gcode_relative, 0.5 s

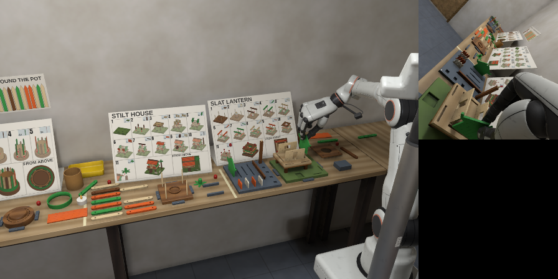R 632 -8 149, 31 8 -95, 11 99 12, 0, tips 22 55 176, 24 75 178, 9 64 89, -15 60 80, -31 60 72. Base. Camera -592 793 871, 85 -25 -46, -29 -96 -1

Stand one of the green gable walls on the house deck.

G91 G1 X-0.1 Y1.0 Z-4.3
